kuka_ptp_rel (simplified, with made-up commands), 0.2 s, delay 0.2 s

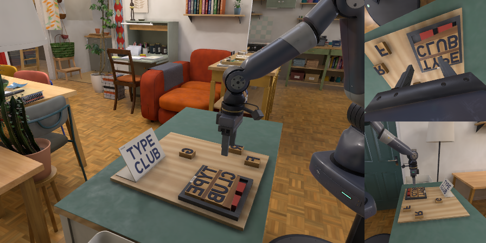R joints 13 34 92 0 55 -154, 482 -100 159, 0 0 -100, 63 78 0, 65. Torso joints 507. Base. Camera 781 550 540, -20 -90 -39, -98 21 2

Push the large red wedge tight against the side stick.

PTP_REL {A1 0.67, A2 0.79, A3 -1.20, A4 0.00, A5 0.40, A6 -0.67}
